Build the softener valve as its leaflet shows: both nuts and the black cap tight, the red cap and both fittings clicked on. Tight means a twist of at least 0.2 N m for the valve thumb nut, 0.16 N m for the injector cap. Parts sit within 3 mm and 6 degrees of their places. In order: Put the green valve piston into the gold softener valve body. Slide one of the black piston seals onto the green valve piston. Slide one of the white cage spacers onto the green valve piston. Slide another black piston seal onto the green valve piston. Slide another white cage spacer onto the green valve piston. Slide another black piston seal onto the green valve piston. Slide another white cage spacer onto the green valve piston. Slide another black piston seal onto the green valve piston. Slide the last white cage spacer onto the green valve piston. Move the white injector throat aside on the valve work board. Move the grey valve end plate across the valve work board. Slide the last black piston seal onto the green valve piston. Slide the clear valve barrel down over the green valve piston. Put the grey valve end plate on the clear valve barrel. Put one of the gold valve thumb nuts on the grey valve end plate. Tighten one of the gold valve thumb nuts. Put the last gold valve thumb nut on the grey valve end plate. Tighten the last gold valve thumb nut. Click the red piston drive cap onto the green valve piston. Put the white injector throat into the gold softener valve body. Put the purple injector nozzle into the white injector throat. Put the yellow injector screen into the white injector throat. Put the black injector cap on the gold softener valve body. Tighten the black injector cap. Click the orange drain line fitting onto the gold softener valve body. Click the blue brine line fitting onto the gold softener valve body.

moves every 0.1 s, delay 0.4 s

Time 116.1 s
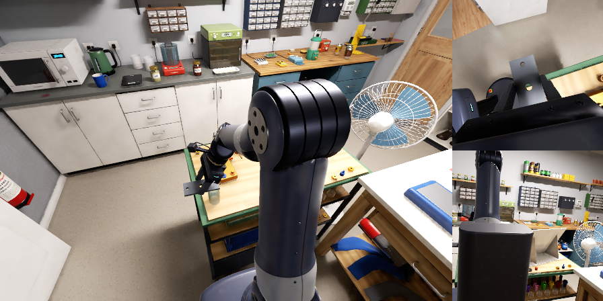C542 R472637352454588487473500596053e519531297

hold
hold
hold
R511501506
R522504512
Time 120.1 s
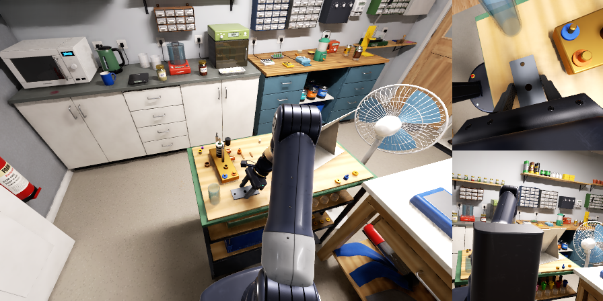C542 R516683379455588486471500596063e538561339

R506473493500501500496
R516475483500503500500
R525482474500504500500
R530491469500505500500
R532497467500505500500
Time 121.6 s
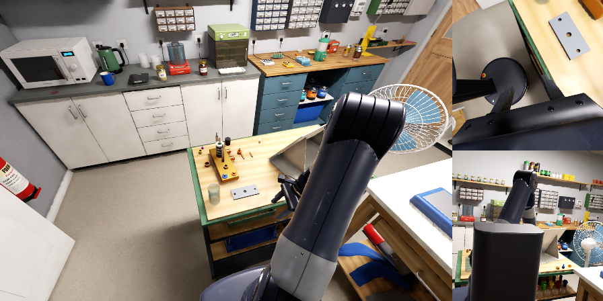C542 R550670346453588496490500600060e558543313

hold
hold
hold
hold
R500500500
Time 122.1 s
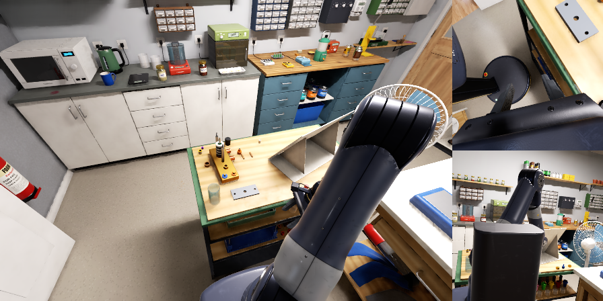C542 R556669341453588497493500600060e560542310

hold
R500500500
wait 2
B504497501
B514490502
B526482503
B535475504
B539473505
B537474505
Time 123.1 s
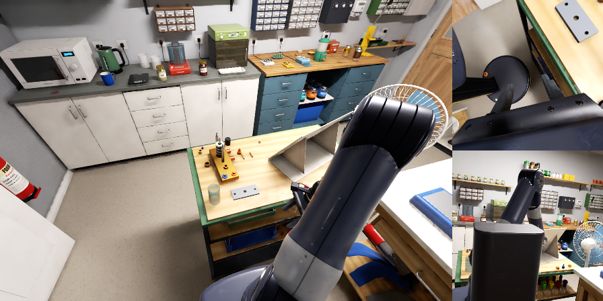C542 R556669341453588497492500600060e561543313

B526481503
B513491501
hold
hold
hold
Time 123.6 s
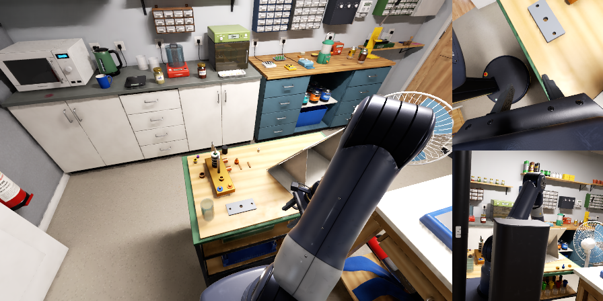C542 R555670340453588496492500600060e560543311

hold
hold
hold
R508497508
R517495518
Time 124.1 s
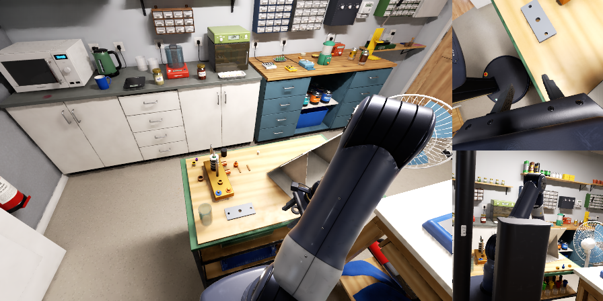C542 R556669341453588497492500600060e560543311

R525499527
R529505532
R526508529
R518508520
R509504510
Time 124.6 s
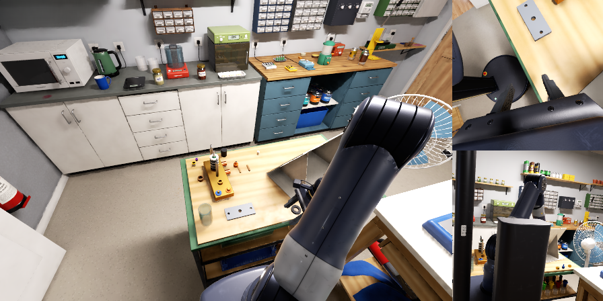C542 R560668346453588497492500600060e563545313

R503501503
hold
hold
hold
hold
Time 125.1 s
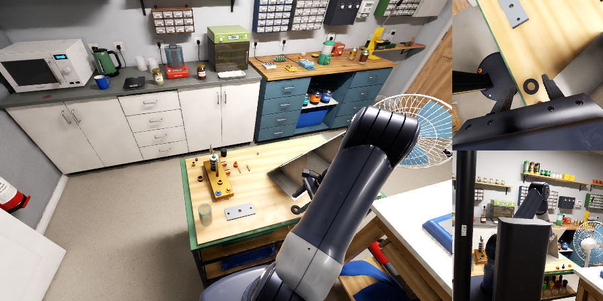C542 R570672358453588496492500600060e567552319

R499499499
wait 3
R501511499
R502523499
R501525499
R501521499
R500512499
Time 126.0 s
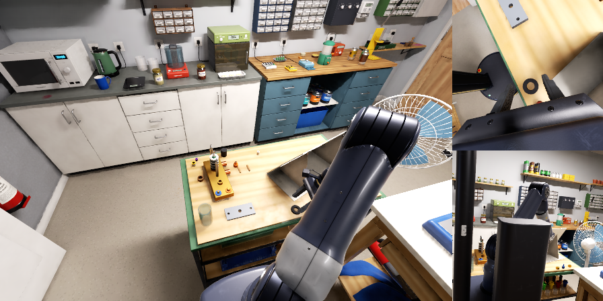C542 R571674358453588497492500600060e568553320

hold
hold
R500499500500500499460
R500499500500500500460
R500499499500500500460
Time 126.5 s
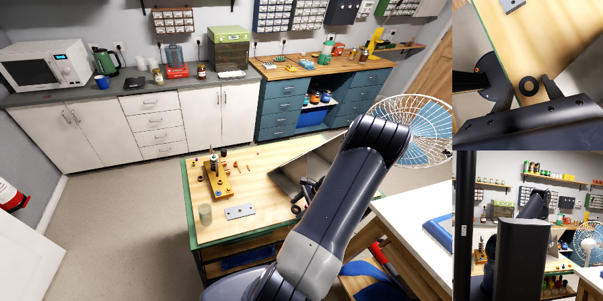C542 R571683357453588497492500600060e572559323

R500500499500500500460
R499500500500500500490
R499500500500500500490
R500500500500500500490
hold
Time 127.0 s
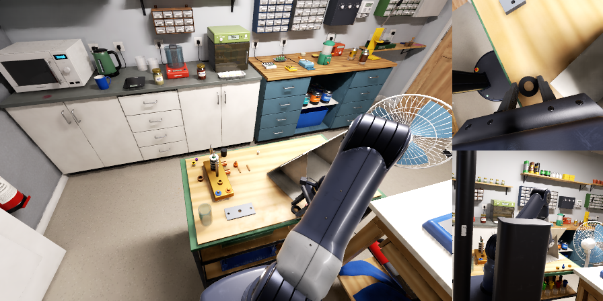C542 R571683358453588496492500600041e571559323

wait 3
R493487498
R484476496
R470477492500498500500
R458482489500497500500
R453485488500498500500
R452486488500498500500
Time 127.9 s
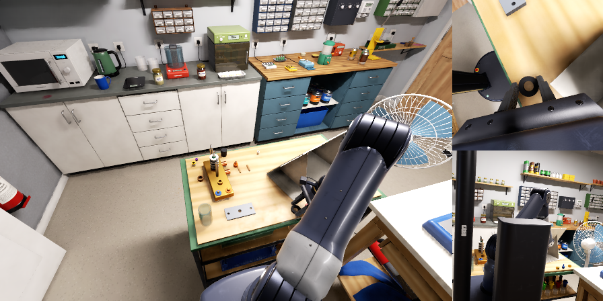C542 R569679357453588497493500600041e568554321

R453486488500497501500
R453486488500497501500
R454487489500498500500
R452486489500497500500
R453486490500497501500
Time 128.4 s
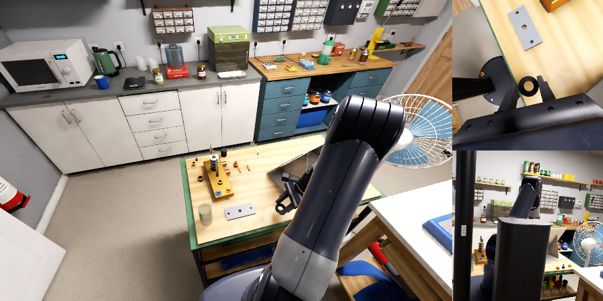C542 R546670351454589495488500599041e552543316

R454485493500497501500
R456484502500497501500
R458483512500497501500
R461482524500497501500
R466482533500497501500
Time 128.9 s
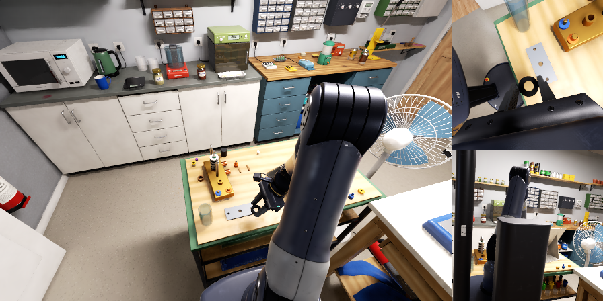C542 R520662345455589492483500598041e536535309

R473483539500497501500
R479485542500497500500
R483485544500497500500
R485486546500498501490
R487486547501498501490
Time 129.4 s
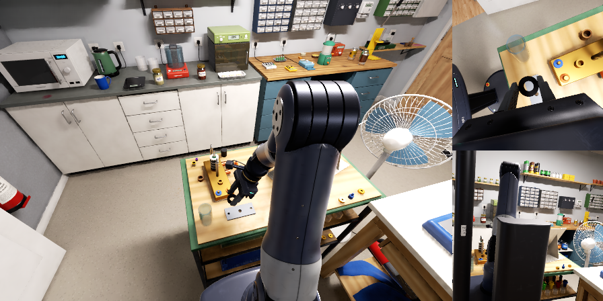C542 R498653356455588489477500597041e527535310

R487486546501497500490
R487486546
R488487545500498501500
R488487545500497501500
R488488545
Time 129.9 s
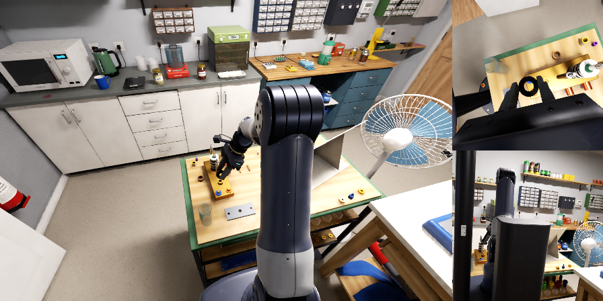C542 R488645380455588487472500596039e522543322

R491499533501499500500
R494509520501499500500
R497508509
R500502502
hold
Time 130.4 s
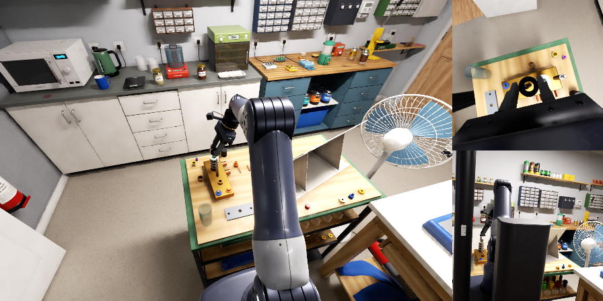C542 R481639405456588484467501595039e519558336

hold
hold
hold
hold
R501499499
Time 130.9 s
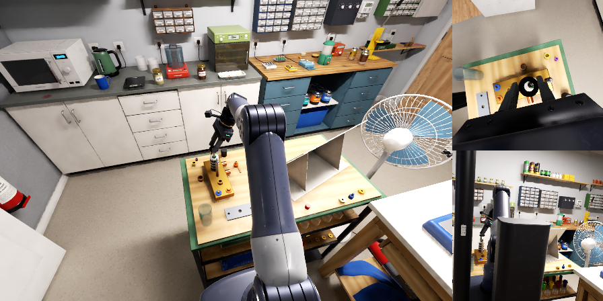C542 R480642409456588484467500594039e518561339

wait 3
R500510499
R500520500
R500523500
R500521499
R500516498
R500511499
R501505499
hold
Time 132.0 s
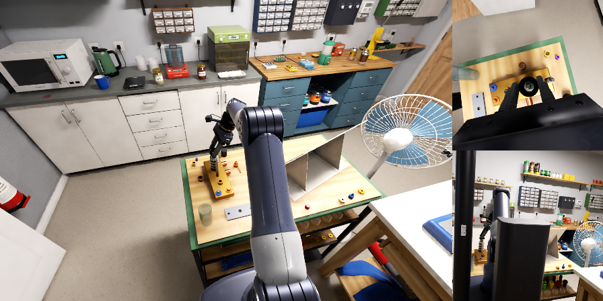C542 R480650409456588484467500594039e518564341

hold
R501502499500500500515
R501502499500500500509
hold
hold
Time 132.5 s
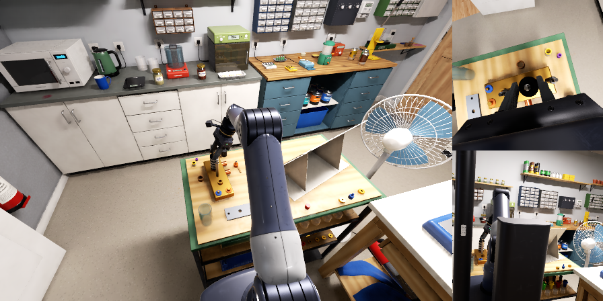C542 R480654409456588485467500594039e518565342

R500496499
R500484499
R501470499
R501459498
R500457494500499499522
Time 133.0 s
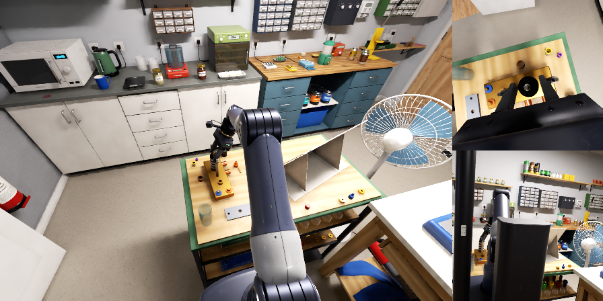C542 R480654409456588484467500594048e518565342

R499471479502495496500
R499491462503491492500
R499506455503490491500
R498513454504489491500
R499517454504489491500
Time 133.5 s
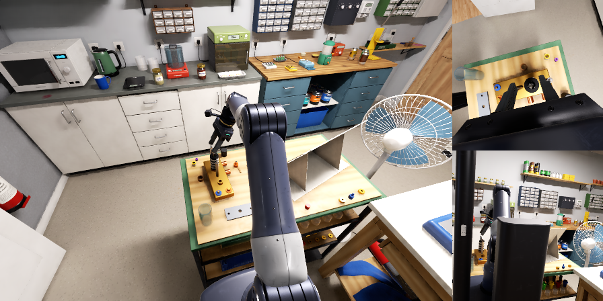C542 R480637407457589485465500594056e518556334

R499517454504489491500
R499516454505490492500
R499516455505490492500
R499517454506489492500
R498516456506490493500
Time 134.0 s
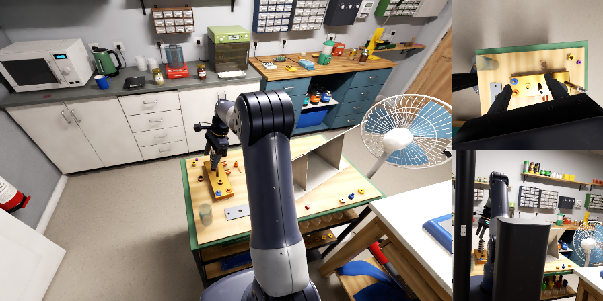C542 R479642382476596485447500585070e513543319

R499516455506490493500
R499516457506490493500
R499514465505492495500
R500512474504494496500
R501507486
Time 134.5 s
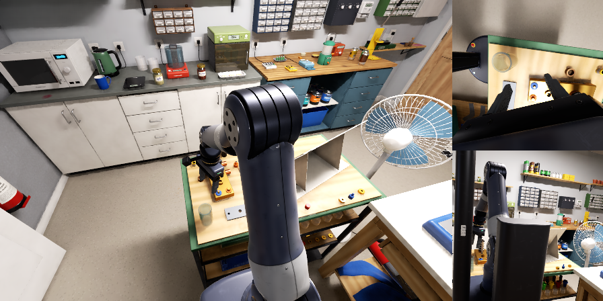C542 R478652358492599493432499573070e510535305

hold
hold
hold
hold
hold
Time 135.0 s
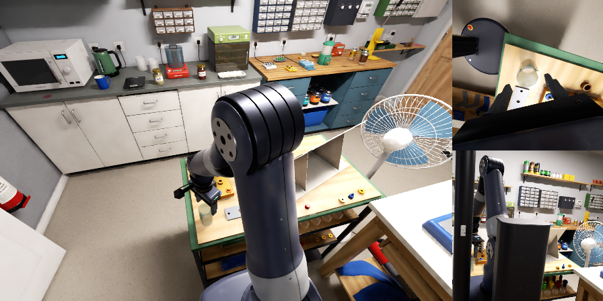C542 R478658344500600500424500565070e508533299

R500501500
hold
R501500500
R501499500
hold
R500501500
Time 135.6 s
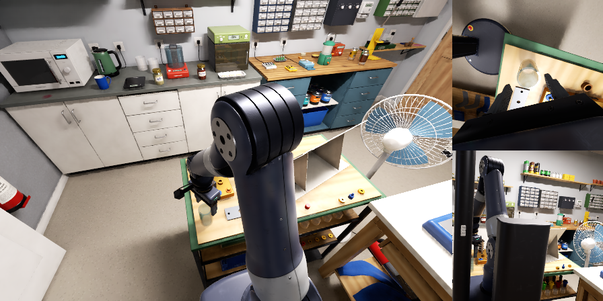C542 R478658344500600500424500565070e508534300

R498510499
R497519498
R498525499
R500526500
R501523499
R501517499
R500508500
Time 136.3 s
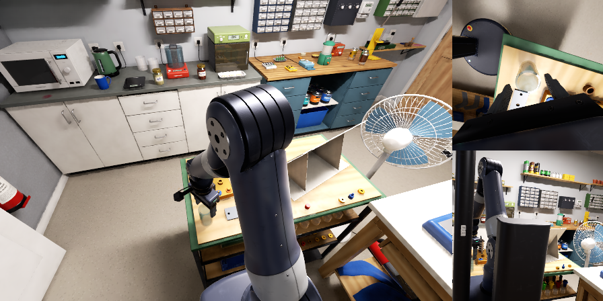C542 R477664344500600500424500565070e504537305

R500502500
hold
R501499499500500500460
R501499499500500500460
R501499500500500500460
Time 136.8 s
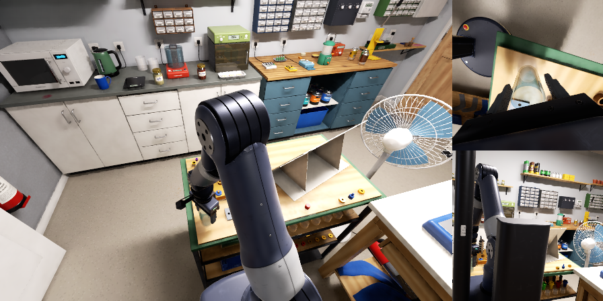C542 R477673344500600500424500565070e500541310

R501500500
hold
R501500499500500500460
R501499499500500500460
R501499500500500500460
R501499500500500500490
R501499500500500500490
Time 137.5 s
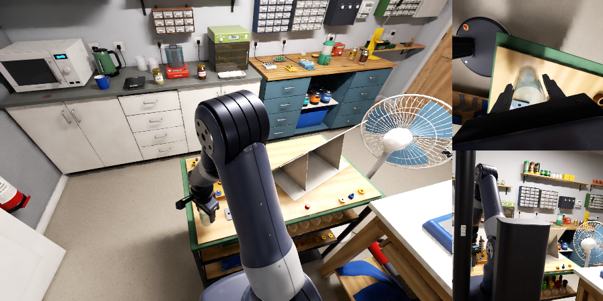C542 R477673344500600500424500565053e500541310

R501499499500500500490
hold
hold
R500500500
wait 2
R502487509
R503475519
R504468529
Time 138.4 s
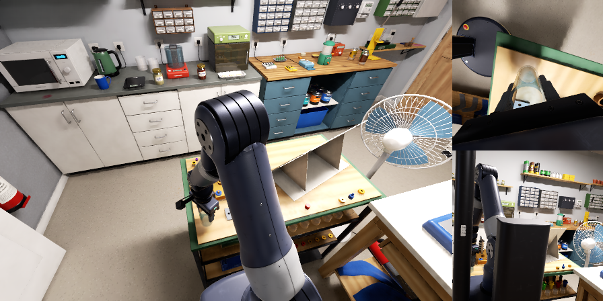C542 R477673344500600500424500565050e500541310

R504467535
R504465538
R504466538
R504466538
R504466538
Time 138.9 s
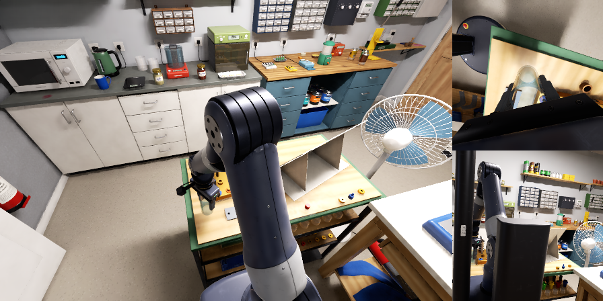C542 R478661356500600500424500565050e506538308

R504466538
R504466538
R504466537
R504466537
R504466538
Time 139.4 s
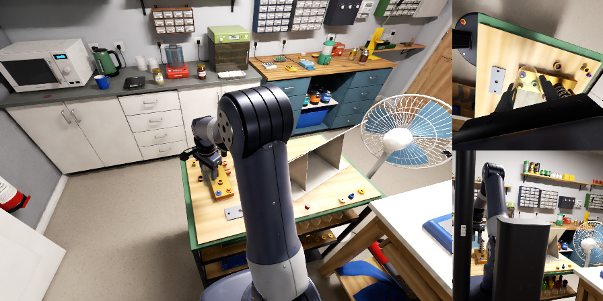C542 R479642377500600500424500565050e509539311

R505469537
R504477537
R504489535
R503509524
R502526512
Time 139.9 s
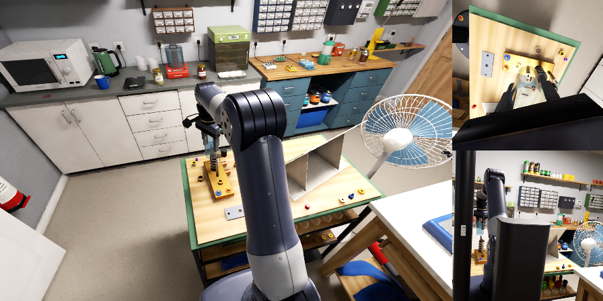C542 R481623398500600500424500565050e509545321

R501532503
R501531499
R501529499
R501525499
R501514499
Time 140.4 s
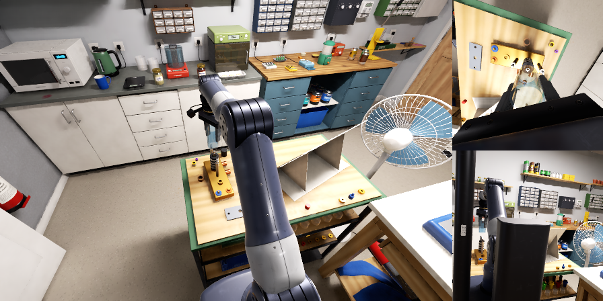C542 R481630409500600500424500565050e508554331

R500504499
hold
hold
hold
hold
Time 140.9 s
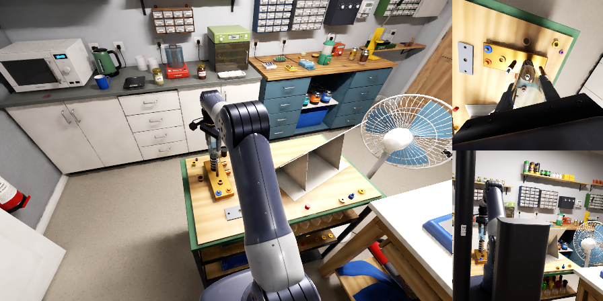C542 R481641409500600500424500565050e507556333

R501498498
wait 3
R502505499
R502510499
R501511500
R501510499
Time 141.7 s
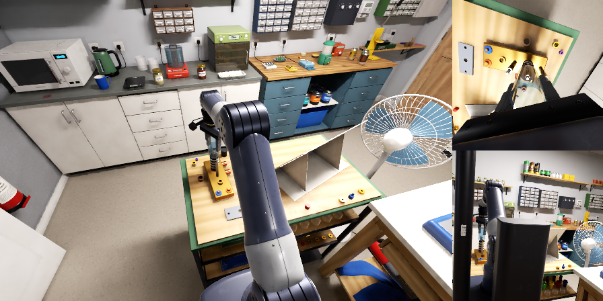C542 R481641409500600500424500565050e507556332

R501506499
hold
hold
R501508499
R501515499
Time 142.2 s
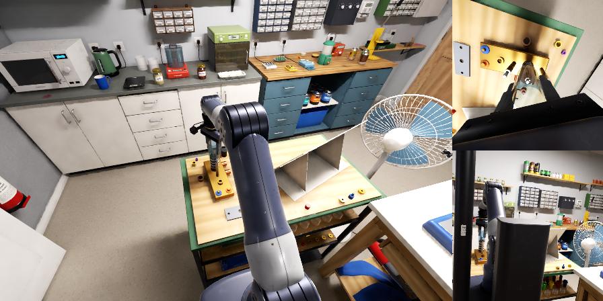C542 R482646409500600500424500565050e507558334

R500512499
hold
hold
R502503498
R502497498
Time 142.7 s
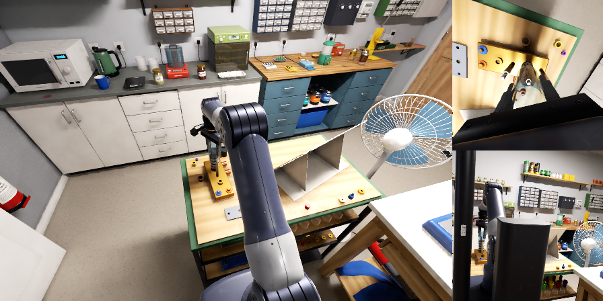C542 R481648410499600501424498565050e507558335

R502496500
R502497501
R501498501
R499498501
R498498500
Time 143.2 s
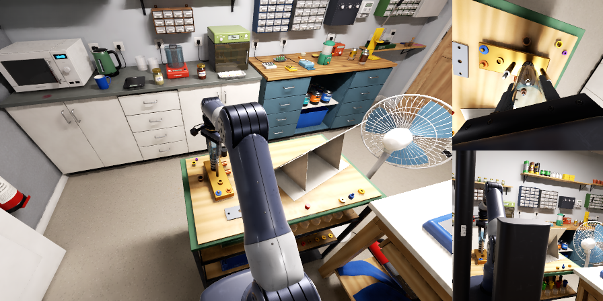C542 R482647409500600500424500565050e507558334

R498498498
R499499497
R500499496
R502499496
R503499497
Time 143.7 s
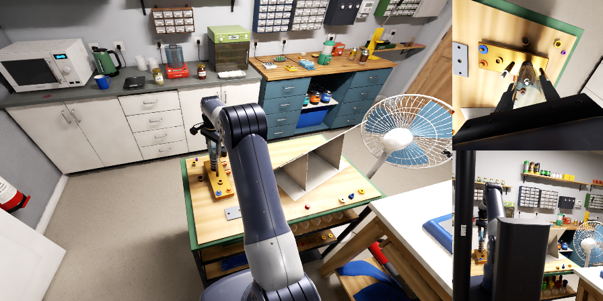C542 R481647410500600500424500565050e507559334

R504499499
R503499500
R502499502
R501499502
R500499500
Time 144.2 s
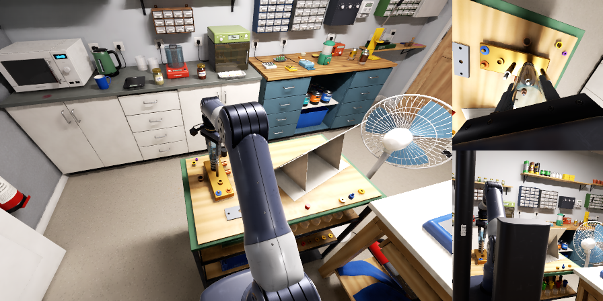C542 R482647409500600500424500565050e507557334

R499499498
R499500498
R500502499
R501507499
R501510499
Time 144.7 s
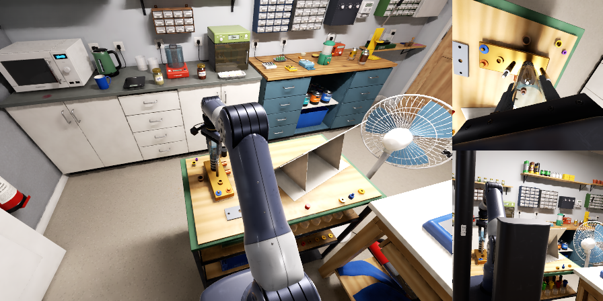C542 R482647409500600500424500565050e507558334

R501507499
hold
hold
R501508500
R501515500
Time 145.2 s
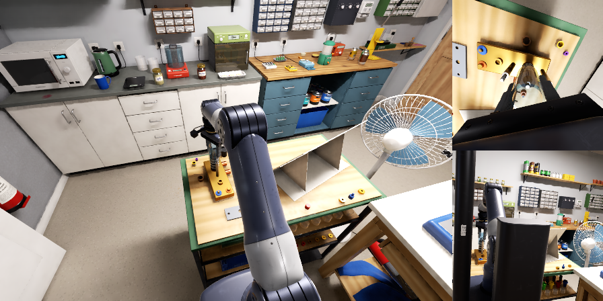C542 R481651409500600500424500565050e507559335

R501511499
R500502498
hold
hold
R501508500
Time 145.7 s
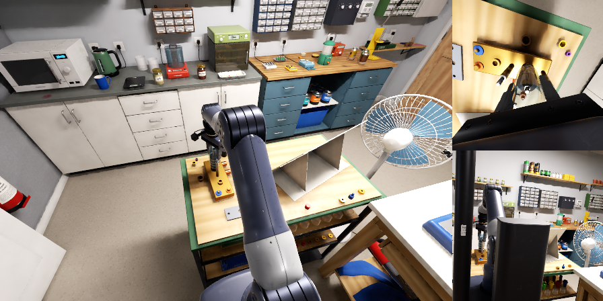C542 R482655409500600500424500565050e506561336

R501515500
R501511499
hold
hold
hold
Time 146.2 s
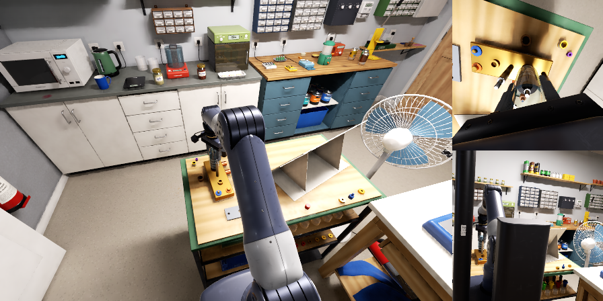C542 R481659410500600500424500565050e506562337

R501506499
R501513499
R501515499
R500512500
R501509499
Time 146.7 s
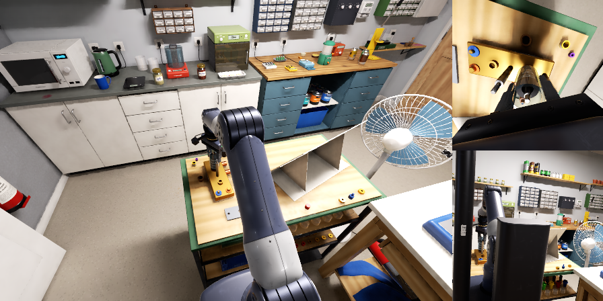C542 R481661409500600500424500565050e506563338

hold
hold
R501500499500499500514
R501500499500499500508
R501500499500500500500
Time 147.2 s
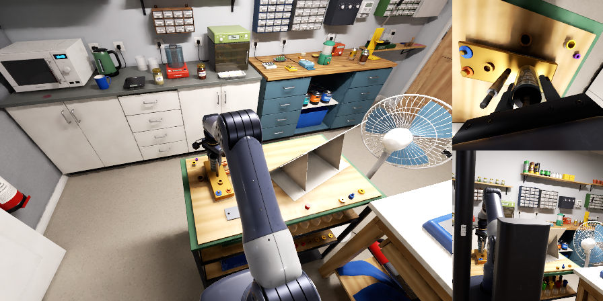C542 R481666409500600500424500565050e505565339

hold
R500491499
R500476499
R501462499
R501453500
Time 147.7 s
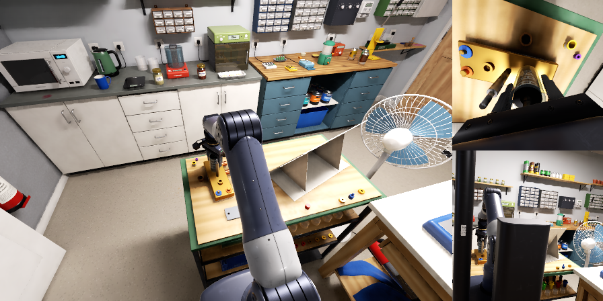C542 R482666409500600500424500565058e505565339

R504454494500502500514
R509460483500505500500
R515472472500508500500
R520490462500511500500
R523504457499512500500
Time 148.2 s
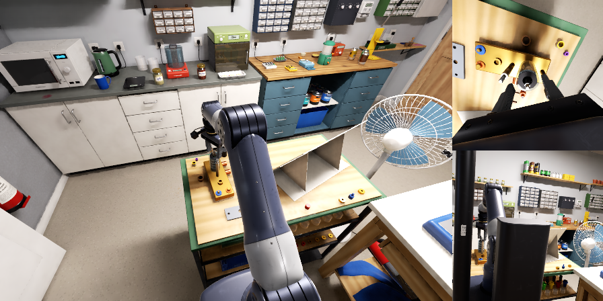C542 R482647409500600500425500566064e507557333

R524512456499512500500
R523517457500512500500
R522520459500512500500
R521524461499511500500
R520528462499511500500
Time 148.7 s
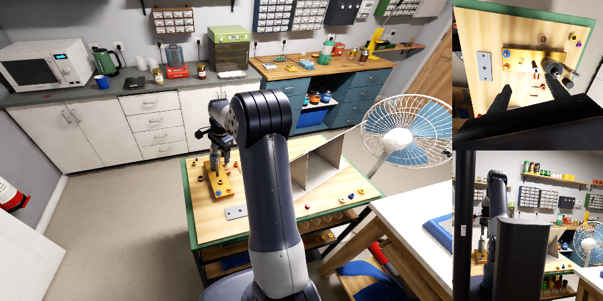C542 R493643389500600500439500579072e514542318

R519530466500510500500
R519533466500510500500
R518534466500510499500
R517533468500509499500
R514531474500507500500
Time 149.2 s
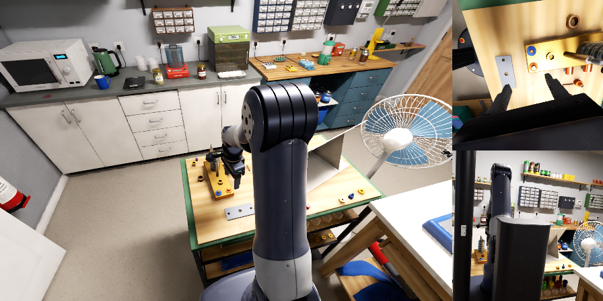C542 R504657369500600500457500590072e518537312

R509530483500505500500
R504522492
R502510497
hold
R500499500
